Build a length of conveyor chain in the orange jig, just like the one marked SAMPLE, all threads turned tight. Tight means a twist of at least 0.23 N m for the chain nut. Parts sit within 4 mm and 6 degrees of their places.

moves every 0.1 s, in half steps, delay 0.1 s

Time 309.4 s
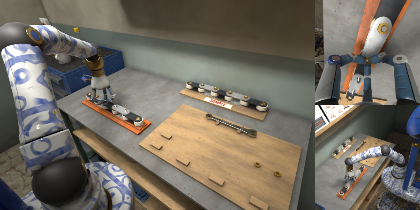C535 R424623436500600500575500566013t500486633i513508634m488507634e413527362

Rt500505496i491495493m508495493
Rt500511491i483490485m516491485
Rt500513491i482490486m517490484
Rt500511493i484491488m515491487
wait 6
R500500500500512500500
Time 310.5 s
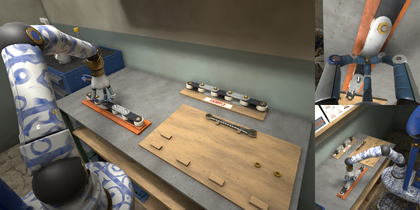C535 R424623436500600500575500566011t500486632i513507632m489506633e413527362

R500500500500528500500
R500500500500544500500
R498500500500556500500
R498500500500558500500t500512492i483490487m516490486
R500500502500554500500
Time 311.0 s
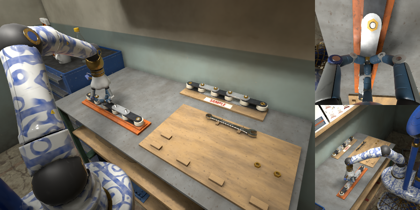C535 R424623436500600500594500534011t500486632i513507632m489506633e411528362

R500500502500546500500t500511492i484491488m515491486
R500500502500538500500t500512491i482490486m517490484
R500500502500534500500t500514490i480489484m519489482
R500500502500536500500t500516488i478488481m521488479e484508501
R500500502500536500500
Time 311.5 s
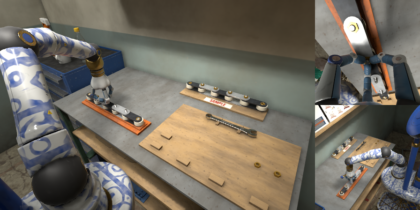C535 R424623436500600500600500495011t500486632i513507632m489506633e407530362

R500500502500536500500
R500498502500536500500
R500500502500536500500
R500500502500536500500
R500500502500534500500
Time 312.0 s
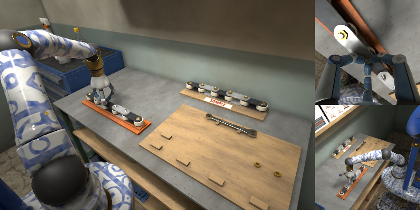C535 R424623436500600500593500462012t500486632i514506633m490507633e405531362

R500500502500522500500m520485478
hold
hold
R502500502500492500500t500512491i481492486m516488485
R502500502500478500500t500504497i493497496m506495495
